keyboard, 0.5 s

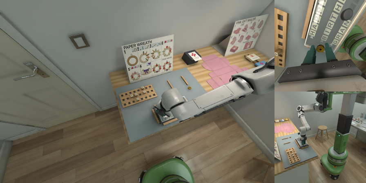R 153 590 170, 0 100 1, 79 0 -61, 33. Base. Head -20 61. Camera 670, 0 87 49, 100 0 0

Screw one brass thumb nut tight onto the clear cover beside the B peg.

> f1 q60
